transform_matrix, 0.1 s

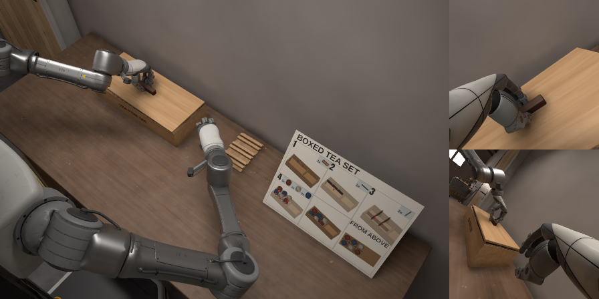R 634 -98 148, 38 45 -81, 52 62 59, 30, tips 15 28 134, 25 74 135, 6 74 135, -11 74 132. L 693 248 121, 2 -3 -100, -100 2 -3, 12, tips 17 -38 132, 24 -65 134, 7 -66 134, -11 -66 131. Base. Camera 32 -694 1300, 43 36 -83, 62 -78 -2
right matrix: -0.766 0.522 0.375 0.634 0.643 0.619 0.451 -0.098 0.003 0.586 -0.810 0.148; gripper: 0.030; thumb: 0.015 0.028 0.134; index: 0.025 0.074 0.135; middle: 0.006 0.074 0.135; ring: -0.011 0.074 0.132
left matrix: -0.023 -0.999 0.025 0.693 -0.999 0.022 -0.028 0.248 0.027 -0.025 -0.999 0.121; gripper: 0.012; thumb: 0.017 -0.038 0.132; index: 0.024 -0.065 0.134; middle: 0.007 -0.066 0.134; ring: -0.011 -0.066 0.131
base: 0.000 0.000 0.000

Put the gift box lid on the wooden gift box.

right matrix: -0.766 0.522 0.375 0.635 0.643 0.620 0.450 -0.098 0.003 0.585 -0.811 0.148; gripper: 0.029; index: 0.025 0.073 0.135; middle: 0.006 0.073 0.135
left matrix: -0.018 -1.000 0.020 0.692 -0.999 0.017 -0.028 0.249 0.027 -0.020 -0.999 0.118; gripper: 0.000; thumb: 0.021 -0.071 0.116; index: 0.022 -0.047 0.127; middle: 0.006 -0.057 0.131; ring: -0.011 -0.060 0.130
